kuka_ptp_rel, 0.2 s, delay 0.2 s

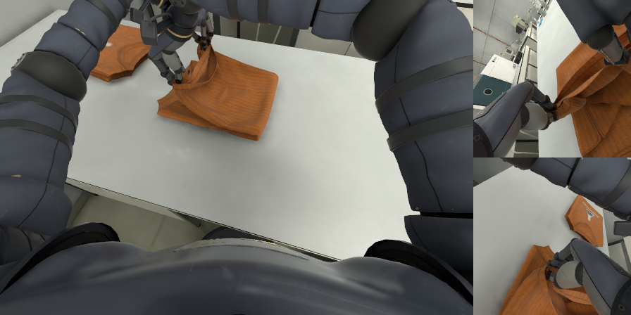R joints 103 -3 -96 71 102 -58 5, 509 187 115, -4 -12 -99, 34 93 -12, 0, tips 15 38 125, 22 51 126, 3 50 125, -12 46 122, -28 48 109. L joints 82 26 -61 50 107 -77 -81, 697 142 115, 29 -14 -95, 10 99 -12, 0, tips 13 -42 124, 21 -50 126, 5 -51 126, -13 -47 122, -28 -49 109. Torso joints 656. Base. Head 3 62. Camera 114 4 448, 47 3 -88, 5 -100 0

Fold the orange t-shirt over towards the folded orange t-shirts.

R: PTP_REL {A1 -2.12, A2 -3.11, A3 0.61, A4 -4.58, A5 -1.06, A6 -1.24, A7 -1.89}
L: PTP_REL {A1 -0.94, A2 0.39, A3 -0.34, A4 -2.55, A5 2.21, A6 0.22, A7 -4.29}
